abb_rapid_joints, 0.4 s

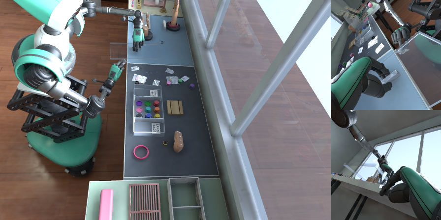R joints 60 2 -113 74 77 61 -25, 364 268 729, 39 89 -21, 13 17 98, 0, tips 10 52 120, 20 38 120, 8 62 132, -10 43 56, -22 42 51. L joints 28 72 -13 92 110 -85 -80, 455 381 787, 1 -1 -100, -8 100 -1, 7, tips 16 -36 123, 24 -58 125, 7 -57 125, -10 -42 56, -22 -42 51. Torso joints 153. Base. Camera 514 -965 1827, 11 62 -78, 99 0 14
T_ROB_R: MoveAbsJ [59.6,2.2,-113.4,73.6,77.3,60.7,-25.5], vmax, fine, tool0;
T_ROB_R: g_MoveTo 0.0;
T_ROB_R: Set_thumb [9.8,52.0,120.1];
T_ROB_R: Set_index [20.3,37.5,120.4];
T_ROB_R: Set_middle [8.3,61.8,131.8];
T_ROB_R: Set_ring [-10.0,42.8,56.0];
T_ROB_R: Set_little [-21.7,41.7,50.9];
T_ROB_L: MoveAbsJ [28.1,71.9,-12.5,92.2,109.8,-85.3,-80.1], vmax, fine, tool0;
T_ROB_L: g_MoveTo 6.6;
T_ROB_L: Set_thumb [16.1,-36.1,123.5];
T_ROB_L: Set_index [24.4,-58.0,125.4];
T_ROB_L: Set_middle [6.6,-57.3,124.7];
T_ROB_L: Set_ring [-10.0,-42.5,56.1];
T_ROB_L: Set_little [-21.9,-41.9,50.7];
Set_torso [153.1];
Set_base [0.0,0.0,0.0];

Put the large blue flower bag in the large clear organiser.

T_ROB_R: MoveAbsJ [54.8,5.7,-108.5,81.2,84.4,59.9,-24.5], vmax, fine, tool0;
T_ROB_R: Set_thumb [17.9,71.0,109.8];
T_ROB_R: Set_index [18.3,32.6,117.8];
T_ROB_R: Set_middle [3.6,30.5,114.6];
T_ROB_R: Set_ring [-10.2,43.0,55.8];
T_ROB_R: Set_little [-21.3,41.7,50.9];
T_ROB_L: MoveAbsJ [28.1,71.3,-13.2,91.4,109.0,-85.3,-80.8], vmax, fine, tool0;
T_ROB_L: g_MoveTo 0.0;
T_ROB_L: Set_thumb [16.8,-50.9,118.5];
T_ROB_L: Set_index [22.3,-47.7,121.9];
T_ROB_L: Set_middle [5.9,-49.4,121.6];
T_ROB_L: Set_ring [-10.3,-41.9,56.4];
T_ROB_L: Set_little [-21.3,-41.0,51.1];
